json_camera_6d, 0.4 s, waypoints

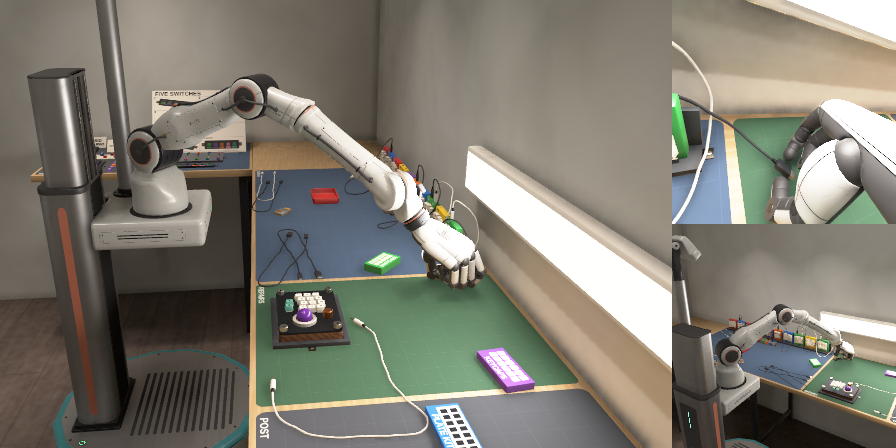R 292 151 1483, 12 84 53, 87 17 -46, 14, tips 24 41 155, 24 92 157, 9 62 105, -14 57 94, -30 55 84. Base. Camera 659, 1 -94 -35
{"arm": {"position": [0.292, 0.151, 1.483], "rotation": [0.482, -0.516, 0.708, 0.868, 0.174, -0.465], "gripper": 0.014, "thumb": [0.024, 0.041, 0.155], "index": [0.024, 0.092, 0.157], "middle": [0.009, 0.062, 0.105], "ring": [-0.014, 0.057, 0.094], "little": [-0.030, 0.055, 0.084]}, "base": [0.000, 0.000, 0.000]}

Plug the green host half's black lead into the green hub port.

{"arm": {"position": [0.292, 0.150, 1.483], "rotation": [0.482, -0.516, 0.708, 0.868, 0.174, -0.465], "gripper": 0.005, "thumb": [0.024, 0.045, 0.155], "index": [0.025, 0.082, 0.157], "middle": [0.009, 0.062, 0.105], "ring": [-0.014, 0.057, 0.094], "little": [-0.030, 0.055, 0.084]}, "base": [0.000, 0.000, 0.000]}
